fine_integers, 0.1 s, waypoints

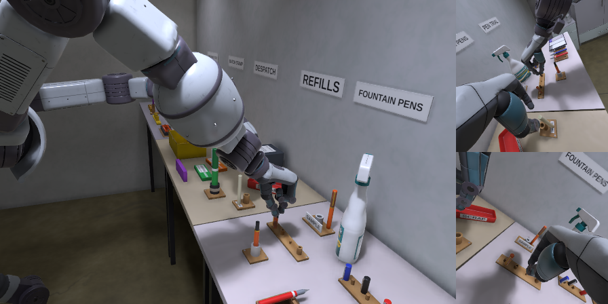R 640 -623 113, 12 -4 -99, 93 -35 13, 0, tips 21 48 153, 25 68 155, 9 54 80. L 703 -413 170, 1 0 -100, -6 100 0, 14, tips 21 -34 153, 23 -82 155, 9 -54 93. Camera 26 -1035 559, 66 66 -36, 72 -69 3
64028,-62284,11288,24997,17214,1158,0,2084,4824,15335,2454,6814,15503,893,5439,7952,70316,-41269,17005,-925,31328,-36,1400,2145,-3393,15306,2320,-8218,15487,869,-5449,9291

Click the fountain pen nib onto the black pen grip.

60948,-62307,14384,22230,20903,1367,0,2226,5893,14954,2591,5749,15126,890,5411,7940,70369,-41189,16969,-1008,31388,-56,1403,2158,-3384,15308,2354,-8301,15474,867,-5455,9308
